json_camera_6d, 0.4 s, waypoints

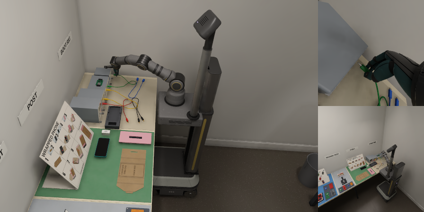R -348 -260 2216, -6 76 65, 5 -65 76, 6, tips 13 29 104, 20 49 105, 5 47 105. Base. Camera 1314, 8 -76 -65
{"arm": {"position": [-0.348, -0.260, 2.216], "rotation": [-0.997, -0.082, 0.002, 0.055, -0.645, 0.762], "gripper": 0.006, "thumb": [0.013, 0.029, 0.104], "index": [0.020, 0.049, 0.105], "middle": [0.005, 0.047, 0.105]}, "base": [0.000, 0.000, 0.000]}

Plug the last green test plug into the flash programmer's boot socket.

{"arm": {"position": [-0.364, -0.260, 2.216], "rotation": [-0.997, -0.078, 0.008, 0.056, -0.643, 0.764], "gripper": 0.000, "thumb": [0.014, 0.040, 0.100], "index": [0.019, 0.044, 0.103], "middle": [0.005, 0.042, 0.103]}, "base": [0.000, 0.000, 0.000]}
